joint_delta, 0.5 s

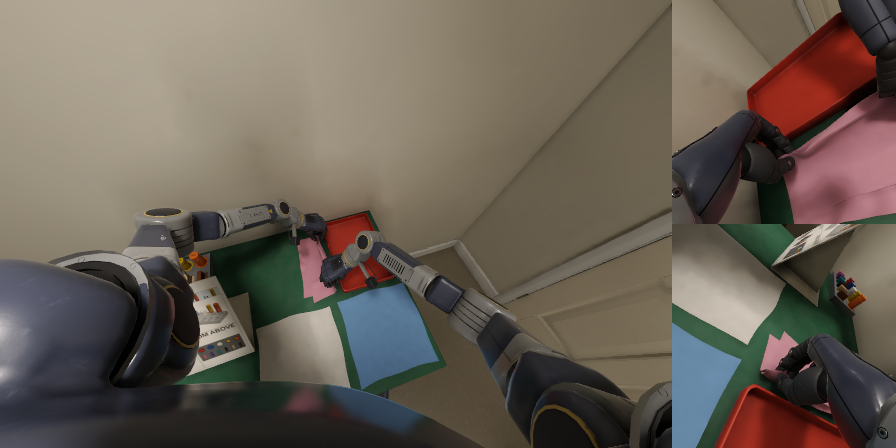R joints 5 36 -73 54 76 -61 -83, 365 79 29, 0 -1 -100, -45 89 -1, 0, tips 17 51 120, 22 62 126, 4 58 125, -13 53 122, -28 55 109. L joints 42 58 -114 53 -60 29 109, 525 181 29, 0 0 -100, -53 85 0, 0, tips 16 -41 124, 22 -56 126, 4 -56 126, -12 -49 121, -28 -51 109. Torso joints 726. Base. Head 12 56. Camera 103 17 795, 55 12 -83, 21 -98 0

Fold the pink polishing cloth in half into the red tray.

R511506497540486482536500t500508496i499485495m500495497r500499500l500500500 L515532483541495499533499t502480491i499513495m501506497r500500500l500500500 B500500500
